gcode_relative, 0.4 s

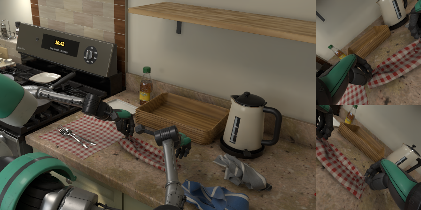R 597 -264 968, 22 9 -97, 96 16 23, 0, tips 17 46 121, 22 58 125, 4 54 124, -12 52 122, -28 54 109. L 606 -49 976, 22 -10 -97, -96 17 -24, 0, tips 16 -46 121, 23 -57 125, 4 -53 124, -12 -51 122, -27 -53 109. Base. Camera -308 -752 1638, 77 48 -42, 54 -84 4

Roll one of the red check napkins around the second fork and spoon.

T1 G91 G1 X-23.4 Y0.0 Z-5.3 A0.6 B-2.8 C0.1 S0.0
T2 G91 G1 X-20.3 Y0.3 Z-4.4 A-0.2 B-2.5 C0.1 S0.0
